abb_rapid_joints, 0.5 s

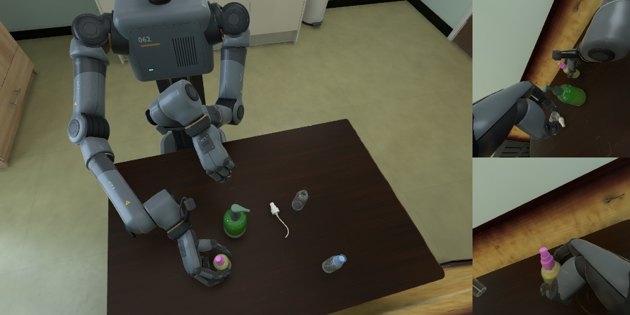R joints 54 22 -39 55 -129 24 -111, 770 56 45, 28 82 -50, 94 -33 0, 26, tips 17 22 123, 25 62 124, 6 68 124, -14 42 57. L joints 40 -4 -26 103 -31 -115 16, 560 98 158, 3 43 -90, -99 -10 -8, 4, tips 16 -32 123, 25 -61 125, 6 -44 64, -13 -42 57. Torso joints 557. Camera 900 50 766, -52 12 -84, 21 98 1
T_ROB_R: MoveAbsJ [53.8,22.5,-39.5,54.5,-128.9,23.7,-111.2], vmax, fine, tool0;
T_ROB_R: g_MoveTo 26.4;
T_ROB_R: Set_thumb [17.1,21.9,123.0];
T_ROB_R: Set_index [24.9,62.1,123.9];
T_ROB_R: Set_middle [5.6,67.6,124.0];
T_ROB_R: Set_ring [-13.5,42.4,56.6];
T_ROB_L: MoveAbsJ [39.5,-4.0,-26.0,103.3,-31.4,-115.3,15.8], vmax, fine, tool0;
T_ROB_L: g_MoveTo 4.4;
T_ROB_L: Set_thumb [16.0,-31.7,123.0];
T_ROB_L: Set_index [24.7,-60.7,124.5];
T_ROB_L: Set_middle [5.6,-44.4,63.9];
T_ROB_L: Set_ring [-13.4,-41.8,57.1];
Set_torso [557.1];

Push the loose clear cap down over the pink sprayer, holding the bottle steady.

T_ROB_R: MoveAbsJ [53.8,22.4,-39.5,54.4,-128.6,23.6,-111.4], vmax, fine, tool0;
T_ROB_R: g_MoveTo 12.0;
T_ROB_R: Set_thumb [17.4,38.9,119.1];
T_ROB_R: Set_index [24.2,55.0,121.8];
T_ROB_R: Set_middle [5.6,57.7,120.9];
T_ROB_R: Set_ring [-13.3,42.0,56.7];
T_ROB_L: MoveAbsJ [52.2,-4.5,-9.1,94.2,-11.5,-111.7,21.6], vmax, fine, tool0;
T_ROB_L: g_MoveTo 0.0;
T_ROB_L: Set_thumb [19.6,-47.0,118.4];
T_ROB_L: Set_index [23.7,-45.7,119.2];
T_ROB_L: Set_middle [5.6,-44.3,63.8];
T_ROB_L: Set_ring [-13.4,-42.5,56.4];
